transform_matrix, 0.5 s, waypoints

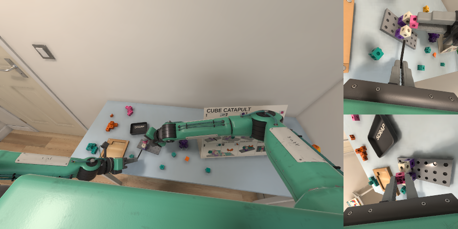R 448 186 854, 13 65 -75, -17 -73 -66, 19. L 342 231 832, 48 -60 -64, -15 -78 61, 4. Base. Head 6 50. Camera 131 11 1486, 64 7 -77, 11 -99 0
right matrix: 0.977 -0.169 0.130 0.448 -0.213 -0.731 0.648 0.186 -0.015 -0.661 -0.751 0.854; gripper: 0.019
left matrix: 0.868 -0.146 0.475 0.342 0.198 -0.776 -0.599 0.231 0.456 0.614 -0.645 0.832; gripper: 0.004
base: 0.000 0.000 0.000
head: 0.110 0.873

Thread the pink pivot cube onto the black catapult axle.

right matrix: 0.977 -0.153 0.147 0.446 -0.212 -0.732 0.647 0.186 0.008 -0.664 -0.748 0.844; gripper: 0.000
left matrix: 0.868 -0.145 0.475 0.343 0.197 -0.777 -0.598 0.231 0.456 0.613 -0.645 0.832; gripper: 0.000
